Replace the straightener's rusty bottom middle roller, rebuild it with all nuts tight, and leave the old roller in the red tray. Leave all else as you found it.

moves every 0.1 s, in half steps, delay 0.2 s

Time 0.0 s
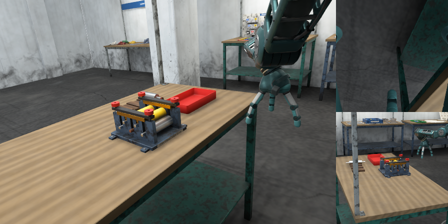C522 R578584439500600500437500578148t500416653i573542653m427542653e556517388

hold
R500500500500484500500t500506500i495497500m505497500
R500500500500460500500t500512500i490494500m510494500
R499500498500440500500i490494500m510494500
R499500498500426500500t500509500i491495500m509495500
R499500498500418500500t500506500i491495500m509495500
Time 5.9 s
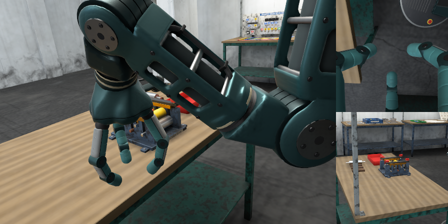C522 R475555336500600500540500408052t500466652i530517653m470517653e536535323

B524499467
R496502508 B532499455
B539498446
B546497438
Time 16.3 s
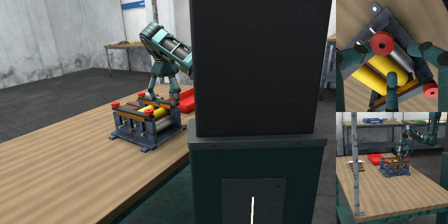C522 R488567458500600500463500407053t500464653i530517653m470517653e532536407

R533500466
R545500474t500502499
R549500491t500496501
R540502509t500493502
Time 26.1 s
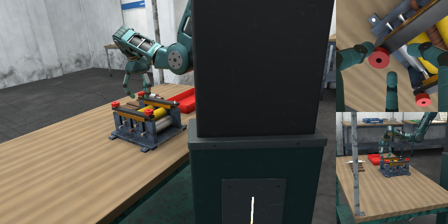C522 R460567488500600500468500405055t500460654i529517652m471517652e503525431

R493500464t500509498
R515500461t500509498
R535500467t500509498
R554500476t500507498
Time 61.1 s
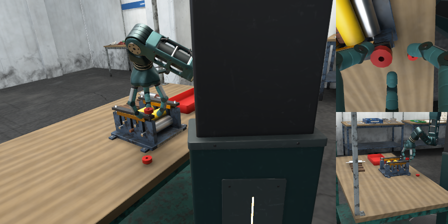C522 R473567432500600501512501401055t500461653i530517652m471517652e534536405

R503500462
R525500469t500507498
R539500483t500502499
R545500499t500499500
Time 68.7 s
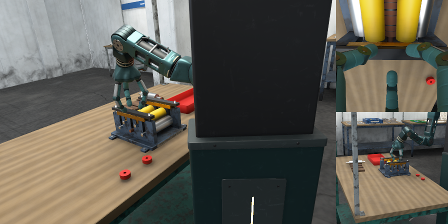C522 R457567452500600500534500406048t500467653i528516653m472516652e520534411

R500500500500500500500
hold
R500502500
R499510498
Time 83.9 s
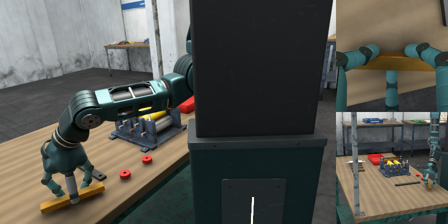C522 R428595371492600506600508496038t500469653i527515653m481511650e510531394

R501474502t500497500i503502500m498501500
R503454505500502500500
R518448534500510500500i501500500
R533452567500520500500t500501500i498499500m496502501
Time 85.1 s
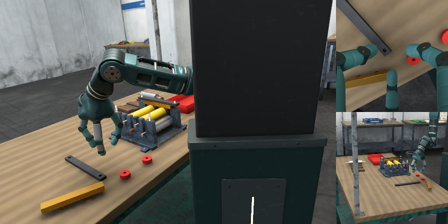C522 R444576406496600505592506460047t500467652i528516653m473516652e528535404

R548474600499536498500
R547474599498534497500
R547478599498534497500
R548484600499534498500
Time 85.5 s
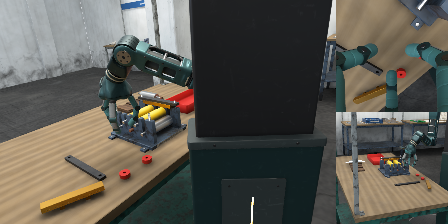C522 R455571427498600504578504438047t500467652i528516653m473516652e532536406

R549488602499534498500
R550488604499534498500
R547488603500532500500
R547490603500530500500
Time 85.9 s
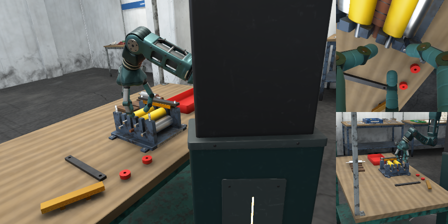C522 R464568445499600502563502423047t500467652i528516653m473516652e532536407

R547492603499528498500
R547494599499526498500
R539504580500522500500
R527514554500516500500
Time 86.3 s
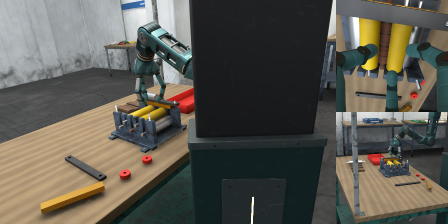C522 R475565469500600500543500410047t500467652i528516653m473516652e527535414

R513514527
R504506509502502499500
hold
hold
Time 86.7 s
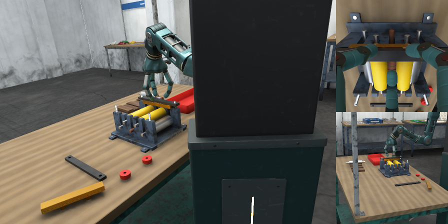C522 R480568479499600499534499406047t500467652i528516653m473516652e526534416

hold
hold
R500508500
R499518498
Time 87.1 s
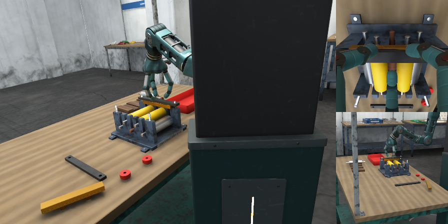C522 R480568479500600500534500406047t500467652i528516653m473516652e526534416

R499520498
R501516497
R499510498
hold
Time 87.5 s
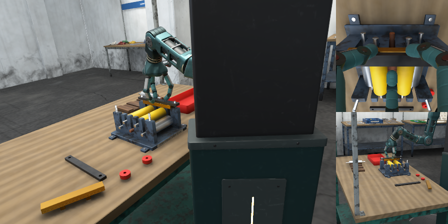C522 R480571479500600500534500406047t500467652i528516653m473516652e527535415

R500500500
hold
Rt500505500i496498500m509495500
Rm512493499
Rm519489492
Rt500505500i496498500m518489491
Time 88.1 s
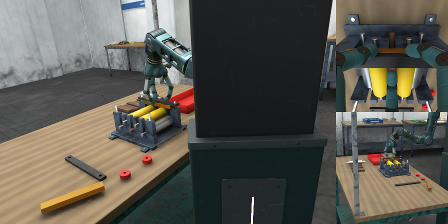C522 R480572479500600500534500406043t500469652i527515653m476514653e527535415

Rt500505500m518490490
Rt500507499i495497499m518490489
Rt500507498i494496498
Rt500508497i492495497
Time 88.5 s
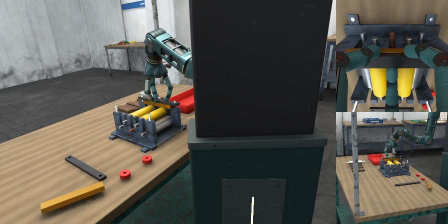C522 R479572479500600500534500406035t500472653i525515653m483510651e527535415

Rt500508496i491495496
Rt500508495i490494495
hold
hold
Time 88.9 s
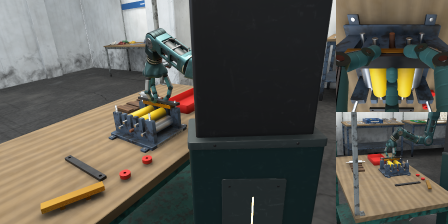C522 R479572479500600500534500406033t500472653i525514653m483510650e527535415

hold
hold
hold
R500496500
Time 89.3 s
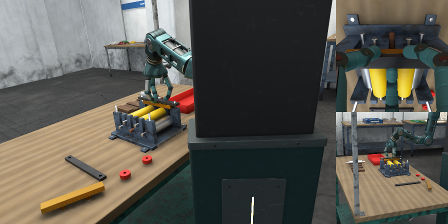C522 R480572479500600500534500406033t500473651i524514652m483510650e527535415

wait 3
R500494500
R500490500499500498500
R500480500
R500470500
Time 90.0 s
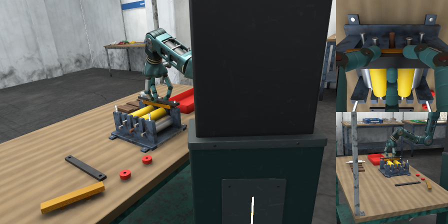C522 R479571479500600500534500406033t500473651i524514652m483510650e527535415

R500464500
R500466500
R500478500
hold
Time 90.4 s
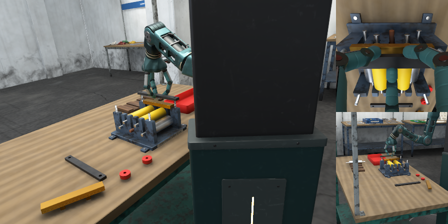C522 R479566479501600500534499406033t500473651i524514652m483510650e525534417

R500496500
hold
R498498497
R486498483
R471498464
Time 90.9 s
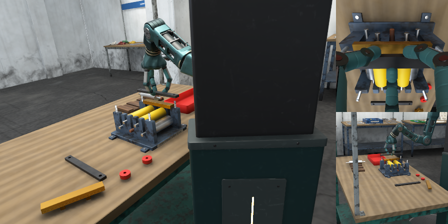C522 R479564479501600499534499406033t500473651i524514652m483510650e524534418

R451498441
R438498426
R432496420
R432498420
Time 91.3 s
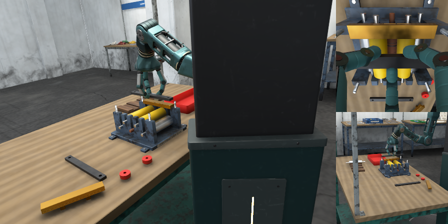C522 R472564470501600500534499406033t500473651i524514652m483510650e524534416

R433500422
R436506422
R438522426
R442542431
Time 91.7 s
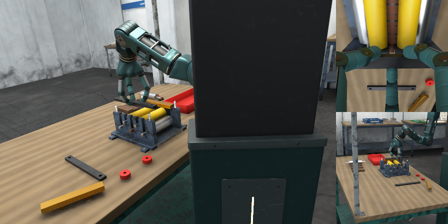C522 R456564452501600500534500406033t500473651i524514652m483510650e518533412

R446558437
R448564441
R451568441
R451568441
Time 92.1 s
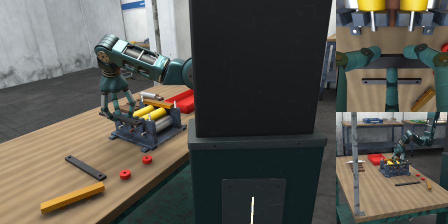C522 R446574440501600500534499406033t500473651i524514652m483510650e514533410

R455570446
R462572453
R478562471
R493546490
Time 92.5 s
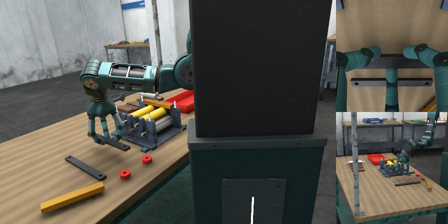C522 R435591427501600500534499406033t500473651i524514652m483510650e506531407

R500524500
hold
hold
hold
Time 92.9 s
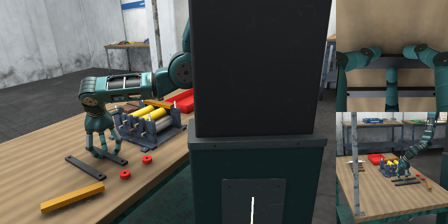C522 R434598426501600499534499406033t500473651i524514652m483510650e505530406

R500500500t500500501i500500501m514492492
Ri500500501m505497498
Rt500500499i500500499m499500500
Rt500500499i500500499m499501500
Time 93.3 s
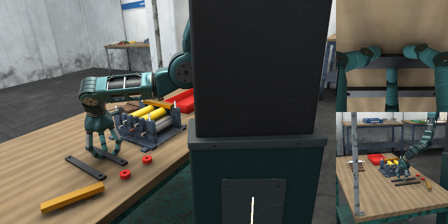C522 R434598426501600499534499406035t500471652i525514653m483510651e505530406

R503496501t500499499i501501499m499501499
R503490501t500497500i502501500m499501499
R503472501500504500500t500496500i503502500m498501499
R507452507500508500500t500498500m497502500
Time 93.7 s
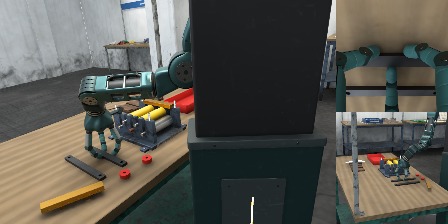C522 R434597426501600499534499406037t500471651i525515652m480511651e505530406

R522434526500520500500m493504501
R540426545500530500500t500500501m493504502
R547426555500536500500t500499501
R548432557500538500500m497502501
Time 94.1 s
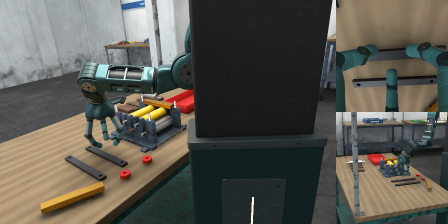C522 R437587429500600499524499403044t500468652i528516652m476514651e507531407

R549440556501538497500
R549448556501538497500m499501500
R550464560502538499500
R553480565502538499500
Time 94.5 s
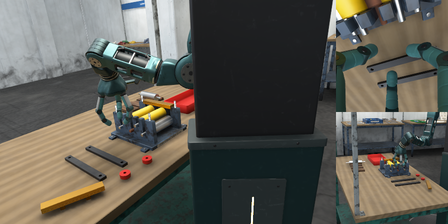C522 R447573441500600499498499400048t500467652i528516652m472516652e510531410

R559490567501538497500
R557492568500538500500
R559494571500538500500
R560494573502538499500
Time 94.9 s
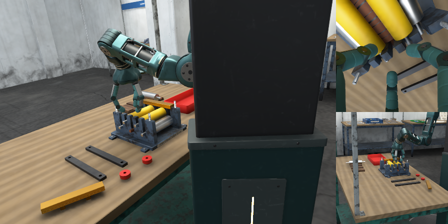C522 R460568456500600499467499406049t500467652i528516652m472516652e512532415

R565496577502538499500
R565498577502536499500
R554506563502528499500
R536512543502520499500
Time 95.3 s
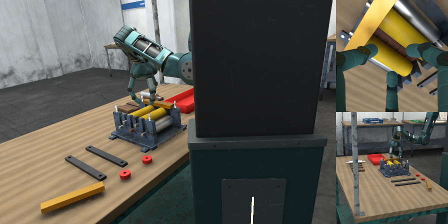C522 R472568470499600500445499416049t500467652i528516652m471516652e514532419

R519512521
R507504507
hold
R499500498500500500500
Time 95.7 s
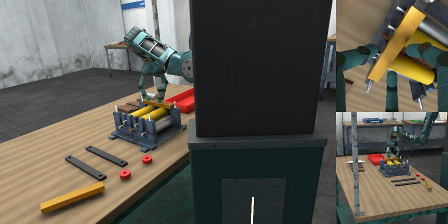C522 R479569478500600500436500423049t500467652i528516652m471516652e515531423

R499502498
R500512500
R500522500
R499526498
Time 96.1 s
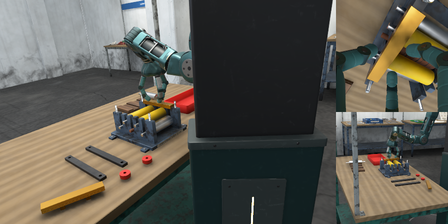C522 R478570477500600500436500423049t500467652i528516652m471516652e515531423

R499520498
R499512498
hold
hold
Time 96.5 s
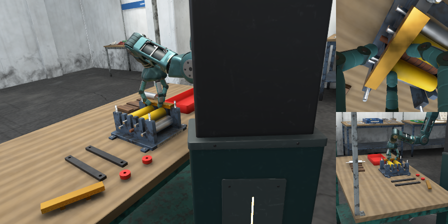C522 R478574477500600500436500423049t500467652i528516652m471516652e516532422

hold
Rt500507503i497498501m503498501
Rt500514498m503498500
Rt500522491
Rt500523489i498499500
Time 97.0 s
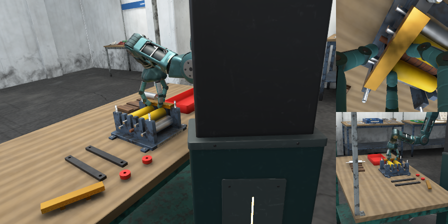C522 R478575477500600500436500423042t500473654i527515653m473515653e516532422

Rt500522488i497498499
Rt500521487i496498498m502499500
Rt500521487i495497498m504498500
Ri493496497m506497499
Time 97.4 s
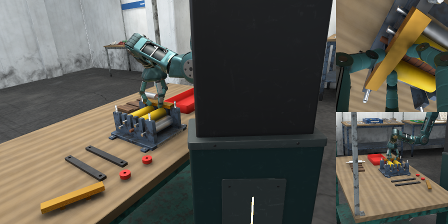C522 R479575477500600500436500424038t500481650i527516653m473516653e516532422

Rm507496498
Rm506497498
R499500498499500498500m505497499
hold
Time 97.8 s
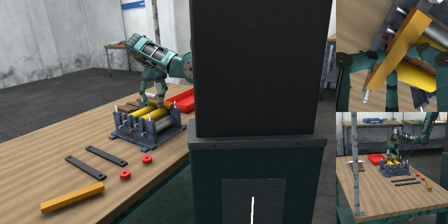C522 R478575477500600500435500424037t500481649i527516653m473515653e516532422

hold
R500500500500500500500
R500500500498500501500
R501498502490500507500
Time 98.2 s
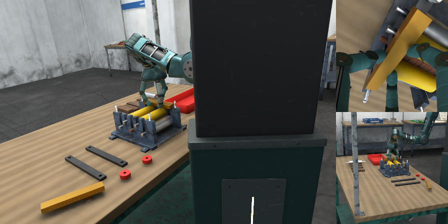C522 R478575477500600500435500424037t500481649i527516653m473515653e516532422

R503494505483500511500
R503482505487500509500
R501470502
R500464500
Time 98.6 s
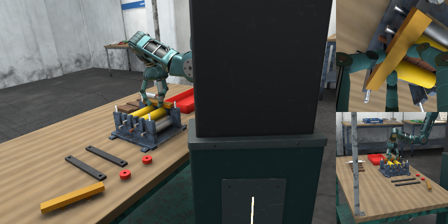C522 R479574478494600493435491424037t500481649i527516653m473516654e516531423

R502464499
R500476500
hold
hold
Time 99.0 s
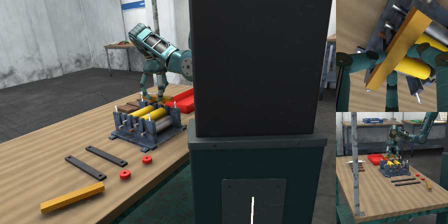C522 R479568478494599492435490424037t500481649i527516653m473516654e515531425

hold
hold
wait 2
R502498499
hold
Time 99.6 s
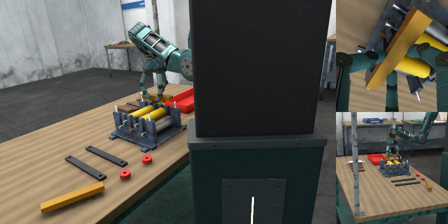C522 R479567478494599492435490424037t500481649i527516653m473516654e515531425

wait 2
R504480499
R514466503
R543486514
R572522522
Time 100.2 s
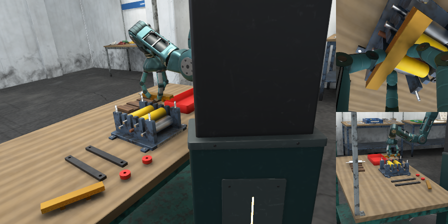C522 R479565478494599492435490424037t500481649i527516653m473516654e515531425

R583552524501500502500
R578564523
R574568521
R569568521
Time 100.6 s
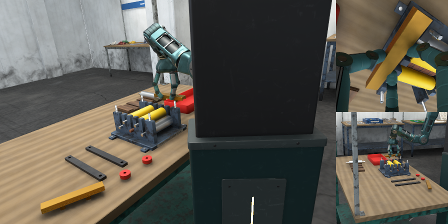C522 R493571482493599492436490424037t500481649i527516653m473516654e521532424

R564572520
R554574517501500502500
R534564508
R512546504
